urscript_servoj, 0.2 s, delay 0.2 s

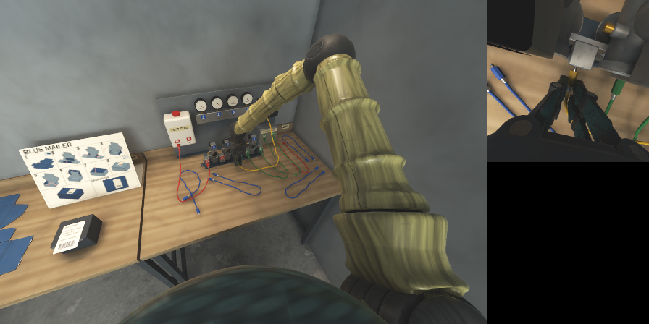R joints 116 18 23 89 -56 -35 39, 840 -205 59, 11 0 -99, 4 -100 0, 12. Torso joints 756. Base. Head -17 44. Camera 128 -25 759, 69 -21 -69, -29 -96 0
servoj([2.0226, 0.3207, 0.4081, 1.5599, -0.9688, -0.6079, 0.6751])
rq_move(227)
set_torso([0.756])
set_base([0.000, 0.000, 0.0000])
set_head([-0.2952, 0.7667])

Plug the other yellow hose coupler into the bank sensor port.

servoj([2.0123, 0.3212, 0.4219, 1.5253, -0.9560, -0.6262, 0.6522])
rq_move(254)
set_base([0.000, 0.000, 0.0004])
set_head([-0.2937, 0.7666])
